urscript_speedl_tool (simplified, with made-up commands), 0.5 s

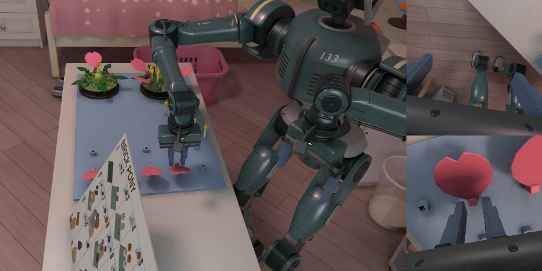R 6 815 925, -1 100 7, -98 0 -20, 23. L 271 601 656, 0 100 0, -64 0 77, 110. Base. Camera 858, 6 61 79, 99 -10 0

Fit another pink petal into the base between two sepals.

right: speedl(in_tool([0.001, 0.000, 0.012, 0.00, 0.00, 0.00]), a=5)
right: rq_move(203)
left: speedl(in_tool([0.000, 0.000, 0.000, 0.00, 0.00, 0.00]), a=5)
left: rq_move(0)
set_base([0.000, 0.000, 0.000])
